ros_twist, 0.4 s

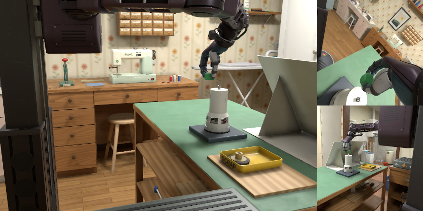R 473 -39 204, 0 0 -100, -27 96 0, 24, tips 13 21 104, 20 57 105, 5 58 105, -8 34 48, -18 34 43. Base. Camera 93 -977 334, 21 95 -23, 98 -21 0

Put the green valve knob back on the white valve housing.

twist: {linear: {x: 0.049, y: -0.059, z: 0.001}, angular: {x: 0.00, y: 0.00, z: 0.65}}
gripper: {position: 0.009}
thumb: {thumb_x: 0.000, thumb_y: 0.000, thumb_z: 0.000}
index: {index_x: 0.000, index_y: 0.000, index_z: 0.000}
middle: {middle_x: 0.000, middle_y: 0.000, middle_z: 0.000}
ring: {ring_x: 0.000, ring_y: 0.000, ring_z: 0.000}
little: {little_x: 0.000, little_y: 0.000, little_z: 0.000}
cmd_vel: {linear: {x: 0.000, y: 0.000}, angular: {z: 0.000}}
